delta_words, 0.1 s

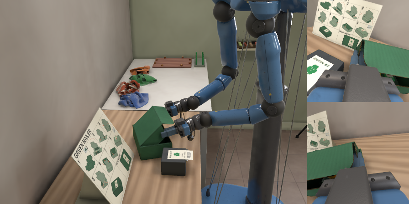R -27 743 1555, -97 20 -17, -16 4 99, 2. L 17 745 1338, -95 20 -22, -23 -3 97, 5. Base. Camera 871, -2 39 92, 100 4 0

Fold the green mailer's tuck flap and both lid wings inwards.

R right 6 down 14 away 1 tipnear 2 tipleft 6 close 2 L right 6 down 12 away 1 tipnear 1 ccw 1 tipleft 6 close 4 B500500500
